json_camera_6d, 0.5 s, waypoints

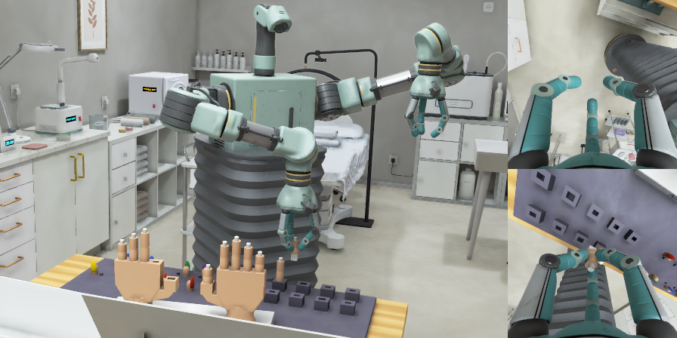R 98 180 1567, -4 98 21, -96 -9 25, 13, tips 0 -15 146, 11 7 146, -14 8 146. L 455 -102 1759, -4 98 22, -89 7 -46, 39, tips 0 27 147, 24 -14 147, -24 -14 147. Base. Camera 653, 4 -98 -22
{"right": {"position": [0.098, 0.180, 1.567], "rotation": [-0.265, 0.197, -0.944, -0.963, -0.090, 0.252], "gripper": 0.013, "thumb": [0.000, -0.015, 0.146], "index": [0.011, 0.007, 0.146], "middle": [-0.014, 0.008, 0.146]}, "left": {"position": [0.455, -0.102, 1.759], "rotation": [0.462, 0.211, -0.861, -0.886, 0.068, -0.459], "gripper": 0.039, "thumb": [0.000, 0.027, 0.147], "index": [0.024, -0.014, 0.147], "middle": [-0.024, -0.014, 0.147]}, "base": [0.000, 0.000, 0.000]}

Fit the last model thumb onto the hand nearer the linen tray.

{"right": {"position": [-0.050, 0.135, 1.464], "rotation": [-0.200, 0.210, -0.957, -0.979, -0.077, 0.188], "gripper": 0.010, "thumb": [0.000, 0.006, 0.133], "index": [-0.015, -0.009, 0.125], "middle": [0.013, -0.008, 0.126]}, "left": {"position": [0.454, -0.102, 1.758], "rotation": [0.462, 0.211, -0.861, -0.886, 0.070, -0.458], "gripper": 0.040, "thumb": [0.000, 0.027, 0.147], "index": [0.024, -0.014, 0.147], "middle": [-0.024, -0.014, 0.147]}, "base": [0.000, 0.000, 0.000]}
